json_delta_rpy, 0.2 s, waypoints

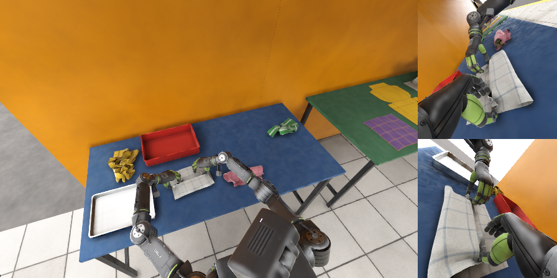R 655 51 825, 11 25 -96, 42 87 27, 47, tips 15 15 125, 21 77 125, 4 77 126, -13 78 122, -27 80 109. L 623 220 824, 6 -23 -97, -27 93 -24, 47, tips 15 -17 124, 21 -79 125, 4 -77 125, -12 -77 122, -28 -80 109. Base. Camera -25 188 1909, 64 -19 -74, -30 -95 -2

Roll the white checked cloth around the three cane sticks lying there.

{"right": {"position": {"x": 0.7, "y": -0.1, "z": 0.5}, "grip": 0.48, "thumb": {"thumb_x": 0.1, "thumb_y": 1.2, "thumb_z": 0.3}, "index": {"index_x": -0.3, "index_y": -0.4, "index_z": 0.0}, "middle": {"middle_x": 0.6, "middle_y": 0.7, "middle_z": -0.6}, "ring": {"ring_x": -0.1, "ring_y": 0.1, "ring_z": 0.0}, "little": {"little_x": 0.1, "little_y": 0.1, "little_z": 0.0}}, "left": {"position": {"x": 0.2, "y": 0.2, "z": -0.2}, "grip": 0.47, "thumb": {"thumb_x": -0.1, "thumb_y": -0.1, "thumb_z": 0.0}, "index": {"index_x": 0.0, "index_y": 3.0, "index_z": 0.0}, "middle": {"middle_x": -0.1, "middle_y": -0.3, "middle_z": 0.4}, "ring": {"ring_x": 0.0, "ring_y": -0.1, "ring_z": 0.0}, "little": {"little_x": 0.4, "little_y": 0.6, "little_z": -0.3}}, "base": {"forward": 0.1, "left": 0.1, "turn_left": 0.0}}
